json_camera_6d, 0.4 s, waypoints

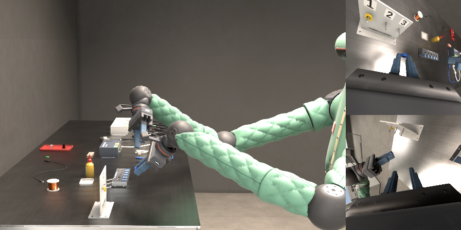R -119 99 1712, 3 81 -58, -50 51 70, 32. L -114 182 1581, -66 58 47, 10 -55 83, 15. Camera 555, 1 -99 -15
{"right": {"position": [-0.119, 0.099, 1.712], "rotation": [-0.864, -0.274, -0.422, -0.502, 0.513, 0.696], "gripper": 0.032}, "left": {"position": [-0.114, 0.182, 1.581], "rotation": [-0.743, -0.597, -0.302, 0.104, -0.549, 0.829], "gripper": 0.015}}

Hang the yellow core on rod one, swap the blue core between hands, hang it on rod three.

{"right": {"position": [-0.120, 0.099, 1.712], "rotation": [-0.864, -0.274, -0.423, -0.503, 0.512, 0.696], "gripper": 0.032}, "left": {"position": [-0.162, 0.206, 1.583], "rotation": [-0.809, -0.440, -0.389, -0.104, -0.544, 0.833], "gripper": 0.000}}
